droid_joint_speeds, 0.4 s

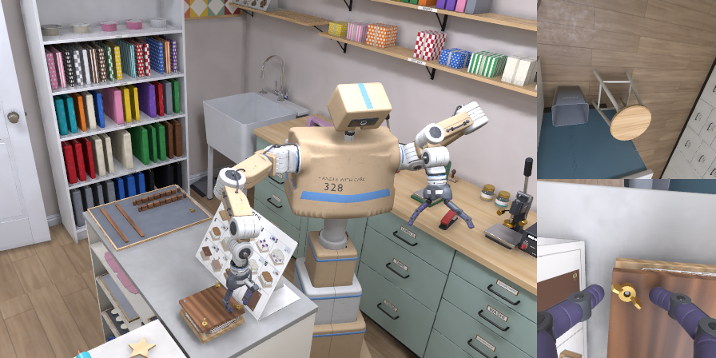R joints 98 46 -111 65 -78 11 168, 446 -455 938, 0 0 -100, 51 -86 0, 41, tips 0 -29 146, 0 29 147. L joints 147 22 -116 113 -71 22 37, 420 205 1192, 42 7 -91, 68 63 36, 126, tips 0 101 127, 0 -100 130. Torso joints 549. Base. Camera 1578 -585 2031, -87 16 -48, 15 99 5

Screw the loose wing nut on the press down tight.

[0.15, -0.04, -0.30, 0.06, 0.14, 0.16, -1.68, 0.68, 0.000, 0.000, 0.000, 0.000, 0.000, 0.000, 0.00, 0.00, 0.00, 0.00, 0.00, 0.00, 0.00, 0.00, 0.000, 0.000, 0.000, 0.000, 0.000, 0.000, -0.001, 0.000, 0.000, 0.000]
